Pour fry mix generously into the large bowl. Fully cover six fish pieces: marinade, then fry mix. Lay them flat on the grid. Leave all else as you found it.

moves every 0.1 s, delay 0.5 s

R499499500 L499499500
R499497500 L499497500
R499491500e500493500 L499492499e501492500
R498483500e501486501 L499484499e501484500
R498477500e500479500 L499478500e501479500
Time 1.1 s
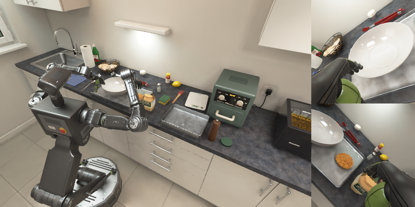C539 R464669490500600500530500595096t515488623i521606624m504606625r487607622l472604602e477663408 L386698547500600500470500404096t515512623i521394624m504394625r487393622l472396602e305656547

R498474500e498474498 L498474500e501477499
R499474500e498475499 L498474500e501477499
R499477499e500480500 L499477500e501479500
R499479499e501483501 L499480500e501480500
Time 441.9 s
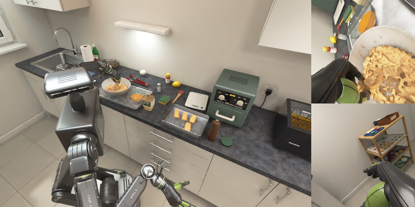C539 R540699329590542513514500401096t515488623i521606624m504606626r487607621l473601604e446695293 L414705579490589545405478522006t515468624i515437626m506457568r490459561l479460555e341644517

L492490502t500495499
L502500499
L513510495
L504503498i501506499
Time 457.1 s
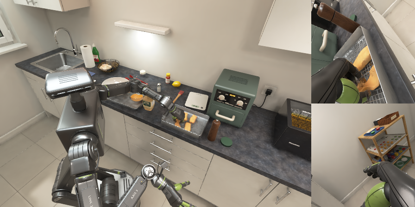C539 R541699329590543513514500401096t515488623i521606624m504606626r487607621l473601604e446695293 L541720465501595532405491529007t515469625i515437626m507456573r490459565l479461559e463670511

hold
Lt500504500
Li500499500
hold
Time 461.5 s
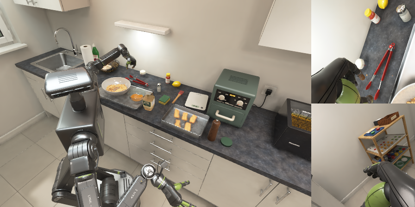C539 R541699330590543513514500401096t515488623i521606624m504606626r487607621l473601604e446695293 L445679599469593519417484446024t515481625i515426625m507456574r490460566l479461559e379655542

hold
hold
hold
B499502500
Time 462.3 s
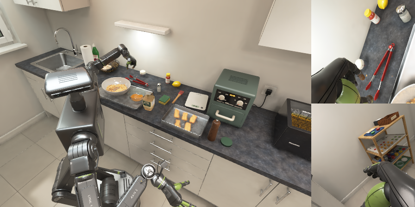C539 R541699330590542513514500401096t515488623i521606624m504606626r487607621l473601604e446695293 L445679599469593519417484446024t515481625i515426625m507456574r490460566l479461559e379655542

B477534499
B473540500
B470544499
B467548499
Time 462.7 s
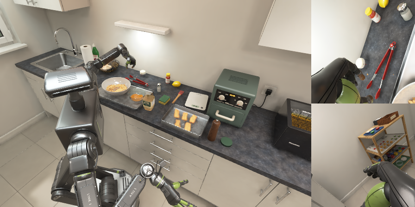C539 R538700332589543513514500401096t515488623i521606624m504606626r487607621l473601604e443695295 L443679601469593520417483446024t515481625i515426625m507456574r490460566l479461559e377655544

B465552499
B463554499
B461556499
B461557499
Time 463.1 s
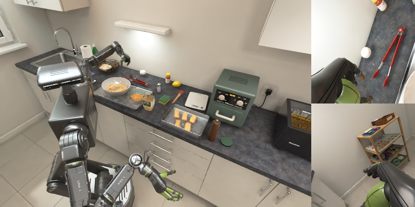C539 R523699346590543513514500401096t515488623i521606624m504606626r487607621l473601604e430695307 L429679615469593520417484446024t515481625i515426625m507456574r490460566l479461559e364655556

B461556499
B462555498
B463553498
B466550499
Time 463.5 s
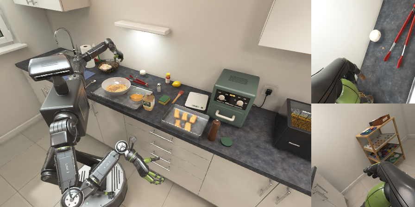C539 R503699365590543512513500401096t515488623i521606624m504606626r487607621l473601604e411695326 L409679635469593520417484447024t515481625i515426625m507456574r490460566l479461559e345655576

B468547500
B471543499
B474537499
L501498498500500500500 B479531499
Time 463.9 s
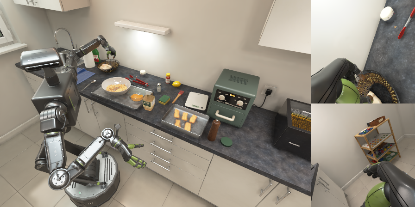C539 R481699386590542512513500401096t515488623i521606624m504606626r487607621l473601604e388695348 L388679656469593520417484447024t515481625i515426625m507456574r490460566l479461559e324655597

B483525499
B487518500
B492511500
hold
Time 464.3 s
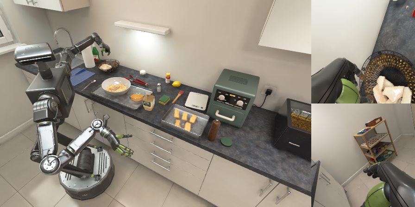C539 R465699402590542512513500401096t515488623i521606624m504606626r487607621l473601604e370695366 L373679672469593520417484447024t515481625i515426625m507456574r490460566l479461559e306655615

hold
hold
hold
hold
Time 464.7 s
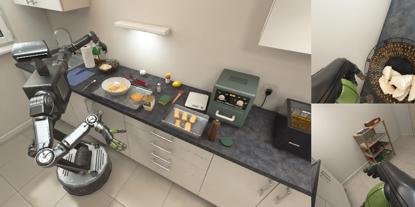C539 R454698412590542511513500401096t515488623i521606624m504606626r487607621l473601604e360695375 L363679682470593520416484448024t515481625i515426625m507456574r490460566l479461559e297655625

hold
hold
hold
hold
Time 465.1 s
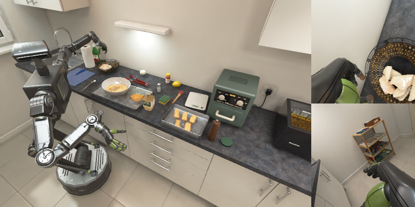C539 R455699411590543511512500401096t515488623i521606624m504606626r487607621l473601604e359695376 L364679682469593520416484448024t515481625i515426625m507456574r490460566l479461559e296655626

hold
hold
L495505507496500497500
L491511515491500493500
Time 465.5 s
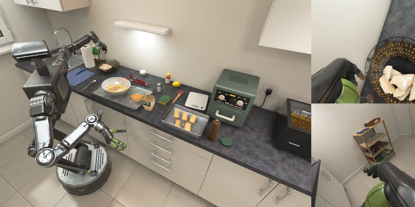C539 R454699412590542511513500401096t515488623i521606624m504606626r487607621l473601604e359695376 L363679682469593520416484448024t515481625i515426625m507456574r490460566l479461559e296655626

L488516522488501491500
L487518524487501490500
L488517522488500491500
L491513517490500492500
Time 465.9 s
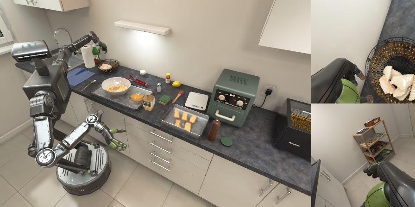C539 R454699412590542511513500401096t515488623i521606624m504606626r487607621l473601604e359695376 L363679682470593519416484448024t515481625i515426625m507456574r490460566l479461559e296655626

L495506509
L498500502499500499500
hold
hold
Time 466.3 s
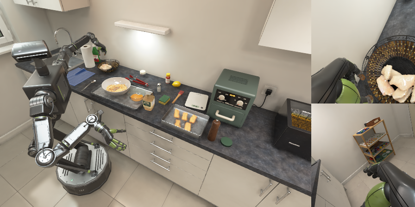C539 R454699412590542511513500401096t515488623i521606624m504606626r487607621l473601604e359695376 L358688692483598501414485451024t515481625i515426625m507456574r490460566l479461559e297655627

hold
hold
hold
hold
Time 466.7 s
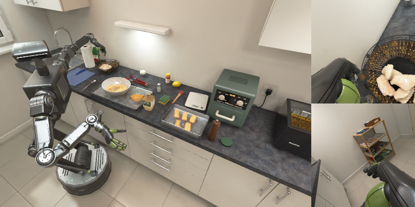C539 R454699412590542511513500401096t515488623i521606624m504606626r487607621l473601604e359695376 L357690695488599493413486453024t515481625i515426625m507456574r490460566l479461559e301655627

L506505495502492501500t500497500i500501500
L513511490505484502500t500493499i500506499m500500499r500499499l500500499
L518515487507479503500t500496500i500502500m499500500r499500500l501500500
L520517485507476503500t500493499i500506499m500500499r500500499l500500499
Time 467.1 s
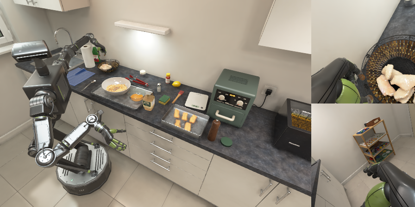C539 R454699412590543511513500401096t515488623i521606624m504606626r487607621l473601604e359695376 L356690695488599494413486452024t515481625i515426625m507456574r490460566l479461559e301655627

L522518484508475503500t500502500i500498500m500500501r500500501l500500501
L522518485508475503500t500503500m500500501
L520516487507477502500i500497501
L516513490506481502500
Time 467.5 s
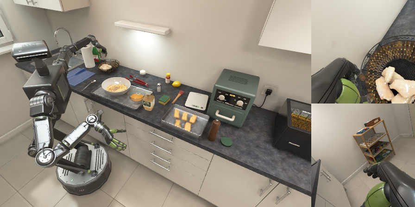C539 R454699412590542511513500401096t515488623i521606624m504606626r487607621l473601604e359695376 L360694693486599497422487439019t515477624i515429625m507456573r490460565l478461559e298655627

L509506494504489501500
L502501497
hold
L499498499
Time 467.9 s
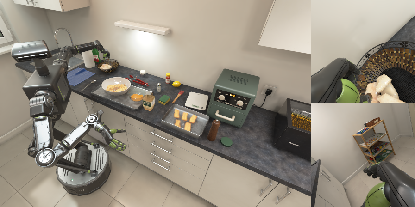C539 R454699412590543511513500401096t515488623i521606624m504606626r487607621l473601604e359695376 L369702687482598504450494414019t515477624i515429625m506456574r490460566l478461560e298655627

hold
hold
L500500499
L501509500499499500500
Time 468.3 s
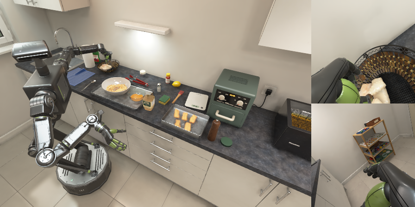C539 R454699412590543511513500401096t515488623i521606624m504606626r487607621l473601604e359695376 L373705685480598506462498407021t515478624i515428626m506457574r490460566l478461560e303656628

L502519501498498501500
L503522501498499501500
L502520501
L500516500
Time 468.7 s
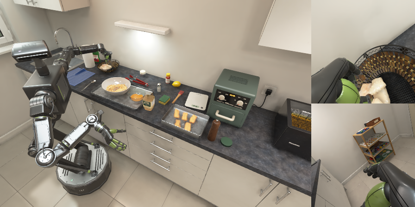C539 R454699412590543511513500401096t515488623i521606624m504606626r487607621l473601604e359695376 L373705685480598506462498407021t515478624i515428626m506457574r490460566l478461560e303656628

L499513498
L499507498500500500500
hold
hold
